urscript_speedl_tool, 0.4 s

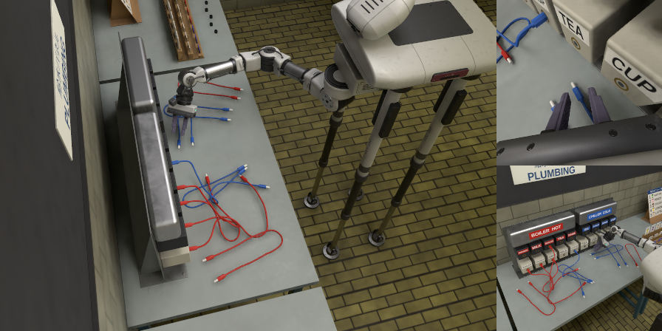R -250 1580 1270, -19 77 -61, -96 -2 27, 30. Base. Camera 1640, 2 82 57, 100 -3 0

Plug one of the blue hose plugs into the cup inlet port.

speedl(in_tool([-0.006, -0.003, 0.025, 0.00, -0.01, 0.00]), a=5)
rq_move(185)
set_base([0.000, 0.000, 0.000])
